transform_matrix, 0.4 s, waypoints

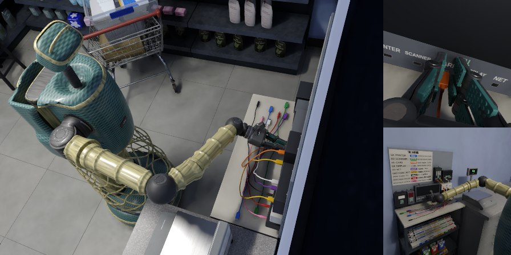R 946 115 97, 95 -1 -32, 0 -100 1, 15. Base. Camera 1036 -681 1503, -31 46 -83, 92 35 -15
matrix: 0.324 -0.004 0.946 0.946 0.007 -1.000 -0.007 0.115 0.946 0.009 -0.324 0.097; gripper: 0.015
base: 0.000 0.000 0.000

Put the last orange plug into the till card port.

matrix: 0.316 -0.005 0.949 0.957 0.006 -1.000 -0.007 0.115 0.949 0.008 -0.316 0.097; gripper: 0.000
